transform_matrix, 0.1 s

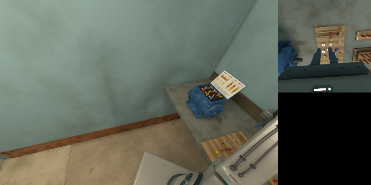R 501 -340 170, 0 1 -100, -81 -59 0, 23. Base. Camera -3 181 749, 64 26 -73, 38 -92 0
matrix: 0.589 -0.808 0.000 0.501 -0.808 -0.589 0.008 -0.340 -0.006 -0.004 -1.000 0.170; gripper: 0.023
base: 0.000 0.000 0.000

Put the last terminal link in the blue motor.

matrix: 0.589 -0.808 0.000 0.475 -0.808 -0.589 0.005 -0.372 -0.005 -0.003 -1.000 0.132
